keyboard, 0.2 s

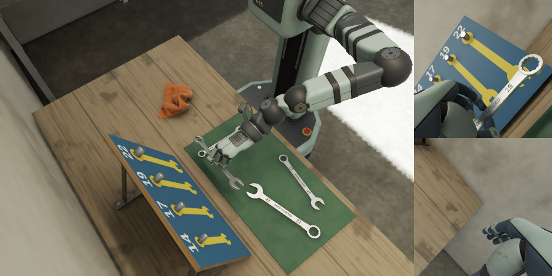R -251 688 962, 0 100 0, -81 0 -58, 81, tips 13 -10 103, 18 89 104, 3 90 105, -11 90 102. L -9 837 432, -39 87 -30, 71 49 51, 6, tips 15 -26 90, 16 -52 92, 5 -37 56, -8 -32 49. Base. Camera 918, -4 85 52, 100 4 0

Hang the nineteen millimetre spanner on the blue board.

L> a7 r6 s6 i3 q11 j8 x6
